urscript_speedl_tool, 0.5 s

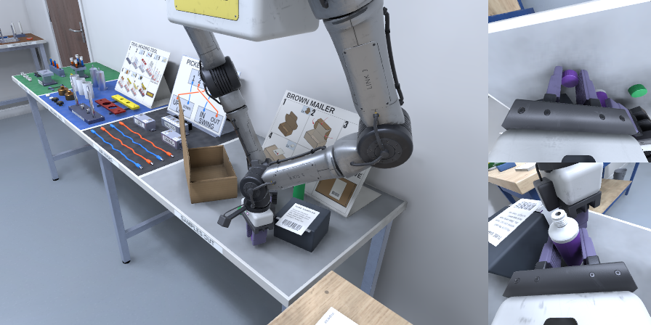R 49 639 845, -7 18 -98, -100 0 7, 33. L 35 666 766, 0 100 0, -39 0 92, 26. Base. Camera 688, 0 49 87, 100 0 0

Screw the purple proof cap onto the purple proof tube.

speedl(in_tool([0.000, 0.000, 0.000, 0.00, 0.00, 0.00]), a=5) # right
rq_move(178) # right
speedl(in_tool([0.008, 0.029, -0.191, -0.02, -0.03, -1.42]), a=5) # left
rq_move(193) # left
set_base([0.000, 0.000, 0.000])
